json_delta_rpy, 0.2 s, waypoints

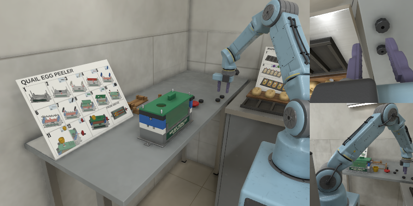R 429 -408 76, 0 -1 -100, 100 1 0, 34. Base. Camera 109 755 474, 52 -77 -38, -83 -56 0

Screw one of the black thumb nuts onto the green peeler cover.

{"arm": {"position": {"x": -0.3, "y": 0.1, "z": 0.4}, "rotation": {"roll": 0.1, "pitch": -0.1, "yaw": -0.3}}}
